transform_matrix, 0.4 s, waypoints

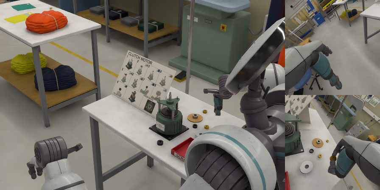R 587 -534 902, -1 0 -100, 64 -77 -1, 8, tips 24 37 133, 27 74 136, 9 56 78. L 634 436 1001, 0 0 -100, -100 0 0, 119, tips 21 13 152, 30 -130 154, 6 -130 154. Base. Camera -319 856 1924, 63 -60 -49, -69 -73 0
right matrix: 0.771 0.637 -0.009 0.587 0.637 -0.771 -0.001 -0.534 -0.007 -0.005 -1.000 0.902; gripper: 0.008; thumb: 0.024 0.037 0.133; index: 0.027 0.074 0.136; middle: 0.009 0.056 0.078
left matrix: 0.000 -1.000 0.000 0.634 -1.000 0.000 -0.001 0.436 0.001 0.000 -1.000 1.001; gripper: 0.119; thumb: 0.021 0.013 0.152; index: 0.030 -0.130 0.154; middle: 0.006 -0.130 0.154
base: 0.000 0.000 0.000

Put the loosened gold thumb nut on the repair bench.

right matrix: 0.855 0.519 -0.010 0.585 0.519 -0.855 -0.001 -0.535 -0.009 -0.004 -1.000 0.795; gripper: 0.000; thumb: 0.025 0.047 0.130; index: 0.029 0.062 0.129
left matrix: 0.000 -1.000 -0.001 0.635 -1.000 0.000 -0.001 0.436 0.001 0.001 -1.000 1.001
